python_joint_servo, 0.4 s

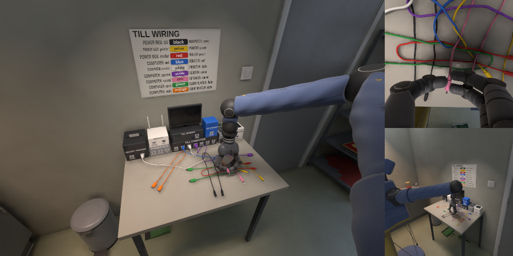R joints 109 53 -124 110 -73 10 -124, 656 -388 850, -13 -1 -99, -4 -100 1, 3, tips 0 -14 159, 15 12 160, -15 12 160. Torso joints 663. Base. Head -17 32. Camera 141 -33 1500, 81 -24 -54, -29 -96 0
arm.servo_j([1.896, 0.929, -2.167, 1.926, -1.280, 0.168, -2.163])
arm.gripper.move(0.003)
arm.move_thumb(0.000, -0.014, 0.159)
arm.move_index(0.015, 0.012, 0.160)
arm.move_middle(-0.015, 0.012, 0.160)
torso.move(0.663)
base.move(0.000, 0.000, 0.000)
head.move(-0.296, 0.561)

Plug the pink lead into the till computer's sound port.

arm.servo_j([1.850, 0.907, -2.090, 1.812, -1.284, 0.236, -1.545])
arm.gripper.move(0.000)
arm.move_thumb(0.000, -0.006, 0.154)
arm.move_index(0.015, 0.006, 0.157)
arm.move_middle(-0.015, 0.005, 0.156)
